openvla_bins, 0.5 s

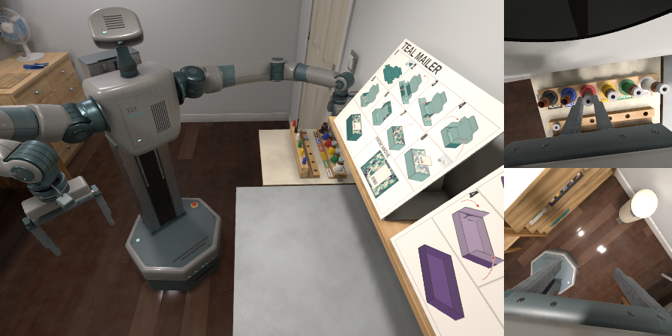R -454 180 734, 0 75 66, -73 46 -51, 128. L 393 -175 1330, 0 75 66, 3 66 -75, 24. Base. Camera 856, 0 -75 -66

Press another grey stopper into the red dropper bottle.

127 129 128 128 128 128 255 127 143 140 128 128 128 1 128 128 128
